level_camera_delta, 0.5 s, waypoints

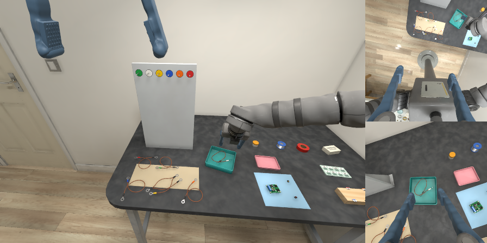R 219 496 553, 12 87 49, 97 0 -24, 64. L -97 34 217, 1 100 0, 100 -1 -3, 124. Camera 1445, 0 56 83, 100 0 0

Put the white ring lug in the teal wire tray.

R500498500500500500500
